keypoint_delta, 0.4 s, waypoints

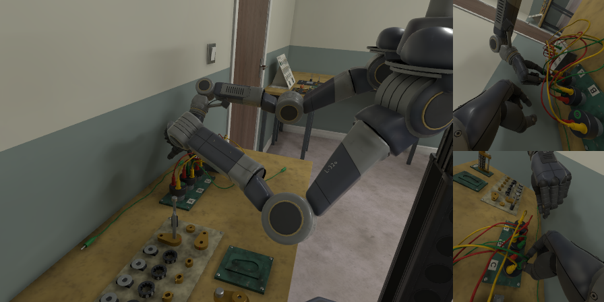R -92 433 938, 8 99 -7, -55 -1 -83, 0, tips 15 38 124, 16 55 125, 7 45 64, -10 42 57, -22 41 52. L -141 376 824, -47 80 37, -18 32 -93, 8, tips 15 -30 124, 15 -63 125, 7 -44 74, -10 -40 66, -22 -39 59. Base. Camera 1333, 2 40 91, 100 -6 0

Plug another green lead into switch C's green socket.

R500503501503500503498500496t501507498i502492497m500500500r500500500l500500500 L500500500500500500500500500t500500500i500500500m500500500r500500499l501500499 B500500500
